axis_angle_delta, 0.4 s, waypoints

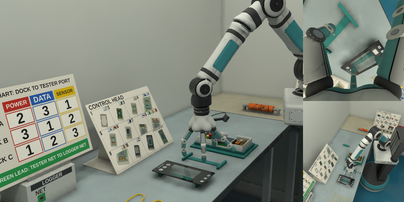R 455 314 85, -5 -2 -100, 39 92 -3, 136, tips 0 -76 147, 113 -37 129, 44 62 146, -45 61 146, -113 -36 129. Base. Camera 204 1581 616, 33 -91 -25, -94 -34 -3

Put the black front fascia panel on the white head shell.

position: 4.8 8.6 -0.9; rotation: 0.17 -0.34 0.92 6.3; gripper: 13.6; thumb: 0.0 0.0 0.0; index: -0.1 0.0 0.1; middle: 0.1 0.0 0.0; ring: 0.0 0.0 0.0; little: 0.0 0.0 0.0
base: 0.0 0.0 0.0
